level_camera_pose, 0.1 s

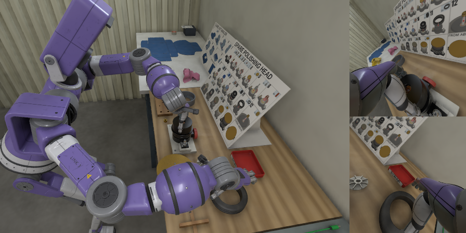R 217 649 375, -2 100 3, 87 0 50, 96, tips 15 -35 108, 21 128 108, 4 129 110, -12 129 106. L 52 598 662, 0 100 0, -26 0 -96, 83, tips 17 2 125, 22 -96 126, 4 -96 125, -12 -91 121. Base. Camera 703, 2 65 76, 100 -3 0
R554662344498600503587500550096t500500500i500500500m500500500r500500500 L513649415500600500474500404083t500500500i500500500m500500500r500500500 B500500500

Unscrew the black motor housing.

L513650416499600500485500401085t500501500i500499500m500497500r500497500
